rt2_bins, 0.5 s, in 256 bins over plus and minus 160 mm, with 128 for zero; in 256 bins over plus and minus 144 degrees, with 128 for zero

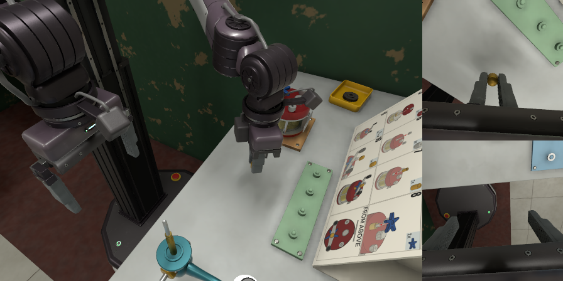R 209 -244 177, 0 0 -100, 0 -100 0, 110. L 372 -28 80, 0 -1 -100, 59 -81 1, 16. Base. Camera 485 -369 489, -39 60 -70, 86 51 -3

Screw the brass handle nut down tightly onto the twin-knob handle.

0 128 128 128 128 128 128 0 117 196 187 128 128 170 255 128 128 128
